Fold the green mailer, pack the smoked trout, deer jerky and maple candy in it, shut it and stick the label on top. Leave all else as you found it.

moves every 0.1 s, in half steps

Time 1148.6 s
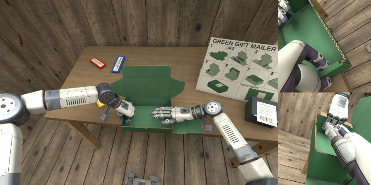C553 R515676329452586483414458530029t556604574i527643597m505653602r482644597l460623586e581650255 L459675340475597501404475508004t515467624i522449625m507448625r490456557l478458551e378595313

L500496500499500487500
Rl499502498 L497496501498498477500
L494496501497498470500
L493500500497500467500
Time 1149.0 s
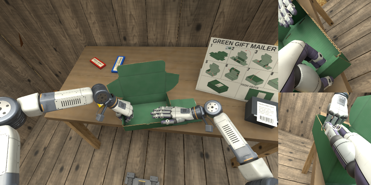C553 R515676329452586483414458530029t555604574i527643597m505653602r482644597l460624584e581650255 L459675340489599500401489508003t516467624i522448625m507450624r490456557l478458551e371600312

L494506499498500466500t503458477i496520489r500501498
Rl500499500 L494512501498498473500m498518488r500501499e455544489
R500504500500500500500 L496522502498498485500i496517491m498515490e480526494
Re503496499 L496532502e491524499
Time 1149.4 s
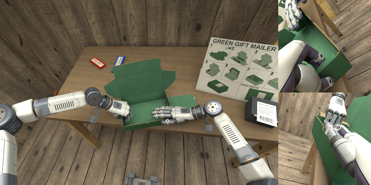C553 R515675329452586484414458530029t555604574i527643597m505653602r482644597l460622586e581650255 L459675340505600500401504509003t517470624i524451624m506454623r490455557l478458551e363607310

Rl500501499 L496542502t505454475i495517491m499514490
L494550501
Rl500501498 L494558501
Rl500501498 L494562501
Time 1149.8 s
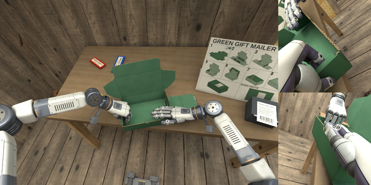C553 R515675329452586485414458529029t555604574i527643597m505653602r482644597l460623585e582649256 L460675340504600502401504509002t518471624i522452624m505455622r490456556l478458551e364607310

Rl500500498
Rl500501497
Rl500501497
Rl500502496
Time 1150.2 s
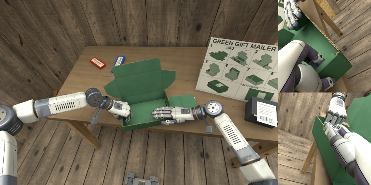C553 R515675329452586485414458529029t555604574i527643597m505653602r482644597l460622586e582649256 L460675340504600502401503509002t518471625i522452623m505456621r490456556l478458551e364607311

Rl500503495
Rl500503494 L492560502
Rl499503493
Rl499503494
Rl499503493
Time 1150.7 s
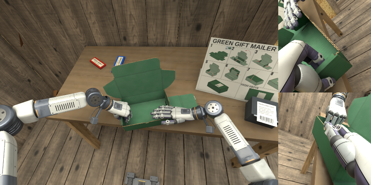C553 R515675328452586485414458529029t555604574i527643597m505653602r482644597l460626581e582649255 L460675340504600502400504509002t518471625i522452623m505456621r490456555l478458551e364608310

Rl499501497 L494560501
hold
Rl500499502
Rl500498502
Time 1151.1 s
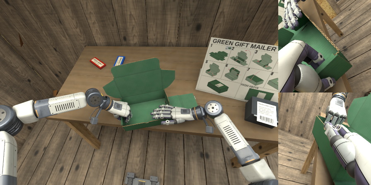C553 R515675328452586485414458529029t555604574i527643597m505653602r482644597l459627577e582649255 L460676340504600501400504509002t518471625i522452623m505456621r490456555l478458551e364608310

Rl500498503
Rl500498503 L494560501
Rl501498504 L494564501
L494566501
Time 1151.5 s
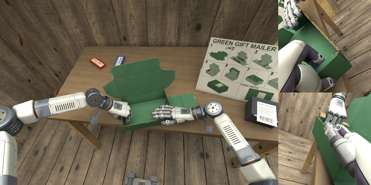C553 R515675328452586485414458529029t555604574i527643597m505653602r482644597l460625581e582649255 L460676340504600502400504509002t518472625i522453623m505456621r490456555l478458551e364608310

Rl501498503
Rl500498503
Rl500498503
Rl500498503
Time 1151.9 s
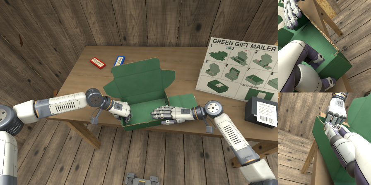C553 R515675328452586485414458529029t555604574i527643597m505653602r482644597l460623583e582649255 L460676340504600502400504509002t518472625i522453623m505456621r490456555l478458551e364608311

Rl500498503
Rl500498503
R499506506 L492562502t502461484i497511494m499509494r500500501
R500484507l501498503 L494552501493498496500t500486497i499504498m500503498
R506460509498500499500l501499502 L497540501495500497500t500501500i499499500m500499500
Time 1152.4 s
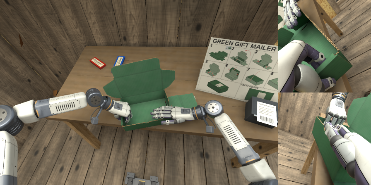C553 R515673328452586484414458530029t555604574i527643597m505653602r482644597l460621587e582649256 L460676340504600501400503509003t519473625i525453623m506456621r490456555l478458551e364608311

R529456518503502495500l500501500 L498528499t499503499i498497500m500497500
R553464524509506489500l500502498 L498506499499500497500t499505499i500496500m500495500r500500499
R575480528513508487500 L499494497t498505499i502485501m500482503r500503503l501502503
R587496531515506483500 L502492497t496502500i501485502m500483504r500504505l500501503
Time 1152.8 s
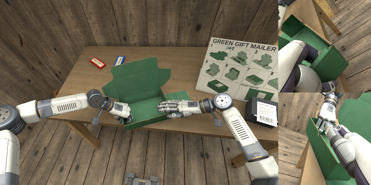C553 R525666333457590490413462530029t555604574i527643597m505653602r482644597l461621587e584644255 L460679340504600500401504509016t518478624i523446623m506448621r490457556l478459552e364609311

R591506536515506483500l500499500 Lt497499500m500488503r500502505l500501503e498494499
R590506537515508483500 L502500501t498497500m501495502l501501505
R589508535513508482500l499502497 Lt499496500r500500502
R584512531513508482500l499504495e503484507 Li500499500r500500502l501501504
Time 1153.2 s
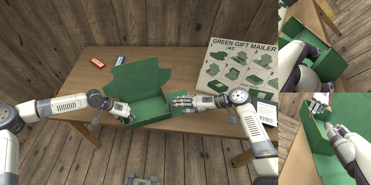C553 R544667341468595502410469531029t555604574i527643597m505653602r482644597l461619590e584641256 L460678340504600500401504509027t515477624i524435625m506435625r490459561l479461557e364608311

R560536528511514486500 Lm500499500r500500502
R537564523509522489500 Lr500500502
R510584514504526493500 Lt499498500r500500502
R495580508502524497500 Lt499497500r500500502
